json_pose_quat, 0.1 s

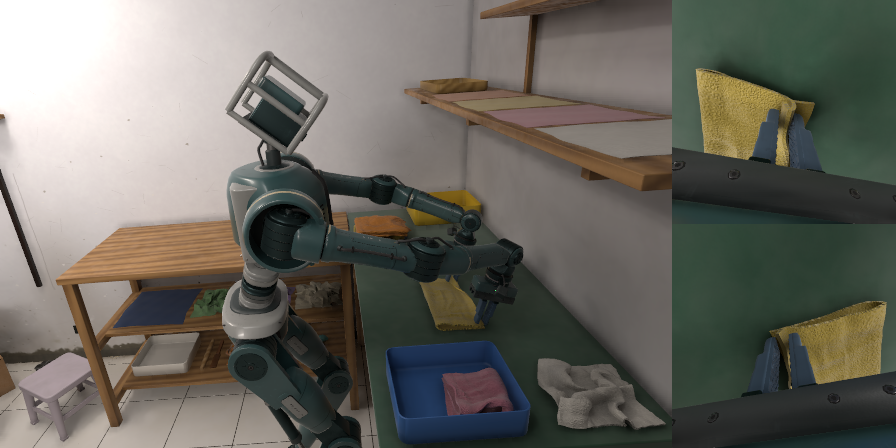R 553 -106 24, -27 2 -96, -96 10 27, 13. L 552 133 26, -27 3 -96, 96 -9 -27, 13. Base. Camera 109 -1069 723, 6 93 -36, 99 -9 -7
{"right": {"position": [0.553, -0.106, 0.024], "rotation": [0.094, 0.664, -0.735, -0.101], "gripper": 0.013}, "left": {"position": [0.552, 0.133, 0.026], "rotation": [0.101, -0.734, -0.666, 0.091], "gripper": 0.013}, "base": [0.000, 0.000, 0.000]}

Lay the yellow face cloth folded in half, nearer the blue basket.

{"right": {"position": [0.555, -0.104, 0.025], "rotation": [0.093, 0.664, -0.735, -0.097], "gripper": 0.022}, "left": {"position": [0.556, 0.132, 0.026], "rotation": [0.099, -0.734, -0.666, 0.086], "gripper": 0.022}}
